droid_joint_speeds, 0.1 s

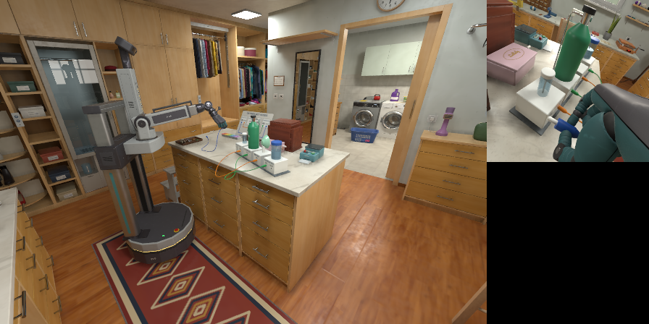R joints -13 99 40 -30 -73 78, 671 67 1086, 24 17 -96, 55 -83 -1, 0, tips 19 37 104, 19 59 104, 7 33 70, -8 28 64, -17 31 56. Torso joints 688. Base. Camera 686 -1610 1475, 7 92 -39, 100 -9 -3

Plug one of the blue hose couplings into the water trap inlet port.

[0.25, -0.34, 0.003, 0.01, 0.26, 0.07, 1.00, 0.000, 0.000, 0.000, 0.000, 0.000, 0.000, 0.000, 0.000, 0.000, 0.000, 0.000, 0.000, 0.000, 0.000, 0.000, 0.000, 0.000, 0.000, 0.00]
